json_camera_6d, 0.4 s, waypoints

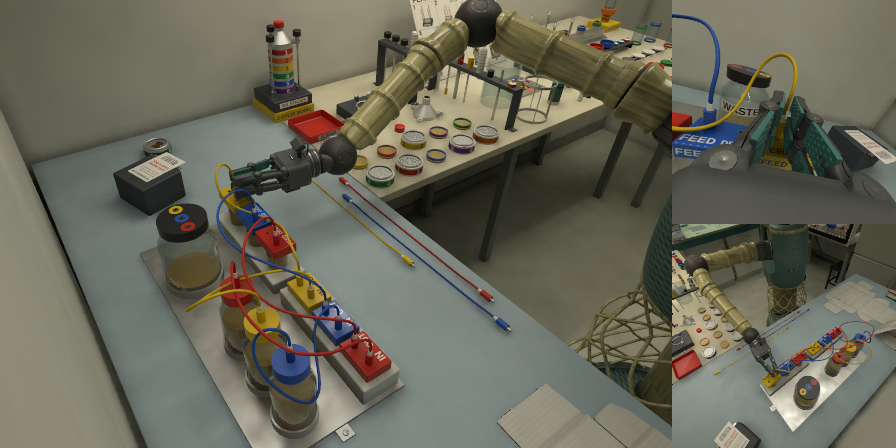R -198 -85 1045, -88 30 -38, -48 -56 67, 11. Camera 737, 1 -78 -63
{"arm": {"position": [-0.198, -0.085, 1.045], "rotation": [0.015, -0.773, -0.635, -0.482, -0.562, 0.673], "gripper": 0.011}}

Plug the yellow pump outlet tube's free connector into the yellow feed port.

{"arm": {"position": [-0.198, -0.067, 1.060], "rotation": [0.011, -0.772, -0.636, -0.482, -0.561, 0.673], "gripper": 0.000}}
